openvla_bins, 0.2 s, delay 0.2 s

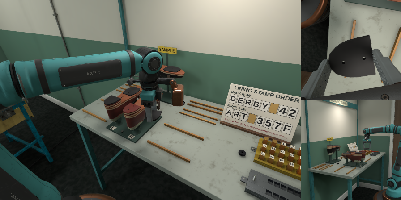R 6 55 713, 7 86 51, 24 -51 83, 68. Camera 611, -7 -85 -52

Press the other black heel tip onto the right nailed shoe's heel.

104 119 144 129 147 140 135
